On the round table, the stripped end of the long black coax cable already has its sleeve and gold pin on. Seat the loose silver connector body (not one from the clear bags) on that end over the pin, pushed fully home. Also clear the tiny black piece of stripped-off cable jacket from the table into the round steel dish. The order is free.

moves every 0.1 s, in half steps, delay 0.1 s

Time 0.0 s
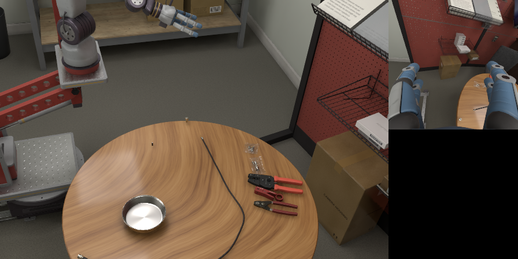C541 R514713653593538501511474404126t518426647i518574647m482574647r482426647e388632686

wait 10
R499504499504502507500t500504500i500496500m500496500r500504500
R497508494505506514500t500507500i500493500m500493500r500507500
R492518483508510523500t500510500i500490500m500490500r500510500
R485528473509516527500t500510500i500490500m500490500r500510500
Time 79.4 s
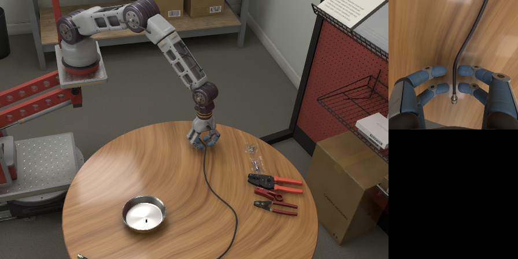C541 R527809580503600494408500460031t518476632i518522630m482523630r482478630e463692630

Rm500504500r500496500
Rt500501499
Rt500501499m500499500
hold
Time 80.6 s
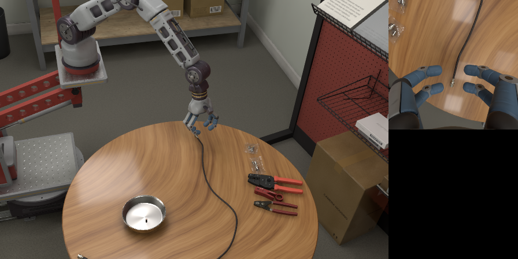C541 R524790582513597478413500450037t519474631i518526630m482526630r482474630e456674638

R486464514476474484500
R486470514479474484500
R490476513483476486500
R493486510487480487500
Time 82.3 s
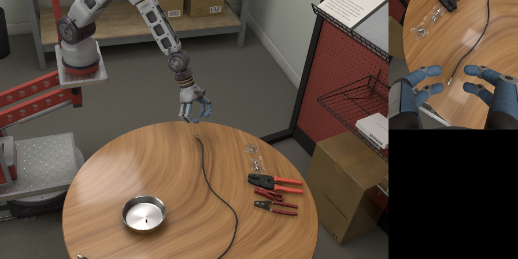C541 R522781586535587465429501430037t519474631i518526630m482526630r482474630e445660646

done
